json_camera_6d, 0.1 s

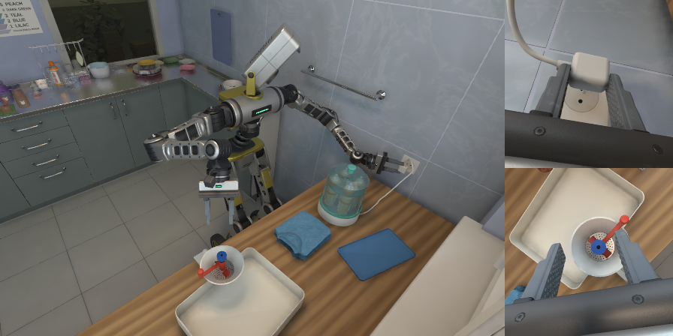R -96 153 798, 0 99 15, -100 2 -7, 55. L 734 -2 1354, 92 27 -29, -3 78 63, 39. Base. Camera 988, 3 -78 -62
{"right": {"position": [-0.096, 0.153, 0.798], "rotation": [0.073, 0.149, -0.986, -0.997, 0.016, -0.072], "gripper": 0.055}, "left": {"position": [0.734, -0.002, 1.354], "rotation": [-0.393, 0.567, -0.724, -0.032, 0.778, 0.627], "gripper": 0.039}, "base": [0.000, 0.000, 0.000]}

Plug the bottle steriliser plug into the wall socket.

{"right": {"position": [-0.096, 0.153, 0.798], "rotation": [0.074, 0.149, -0.986, -0.997, 0.015, -0.072], "gripper": 0.055}, "left": {"position": [0.748, -0.009, 1.363], "rotation": [-0.391, 0.566, -0.726, -0.032, 0.780, 0.625], "gripper": 0.029}, "base": [0.000, 0.000, 0.000]}
